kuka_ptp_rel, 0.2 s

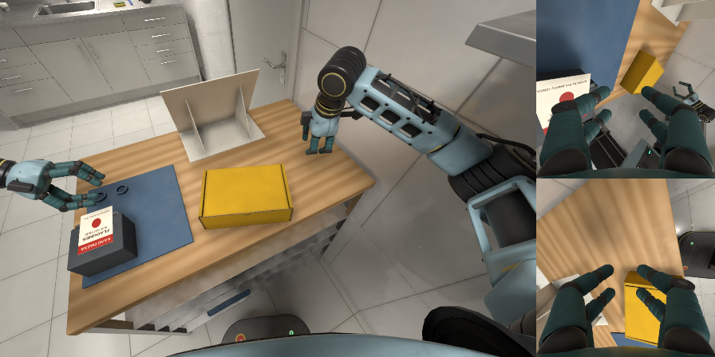R joints 72 41 -62 99 67 -99 -130, 541 -177 1091, 24 0 -97, -97 0 -24, 29, tips 19 -23 131, 19 23 131, -19 23 131, -19 -23 131. L joints 38 73 -36 71 -51 91 -66, 463 390 1065, 7 -79 -60, 50 -50 71, 40, tips 19 28 131, 19 -28 131, -19 -28 131, -19 28 131. Torso joints 788. Base. Head -6 52. Camera 129 -6 1481, 61 -7 -79, -11 -99 0

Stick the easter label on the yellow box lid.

R: PTP_REL {A1 0.01, A2 -0.03, A3 0.00, A4 -0.11, A5 0.00, A6 0.02, A7 -0.08}
R: GRIP(29.9)
L: PTP_REL {A1 -7.97, A2 3.75, A3 3.73, A4 -5.14, A5 5.47, A6 -1.29, A7 -16.57}
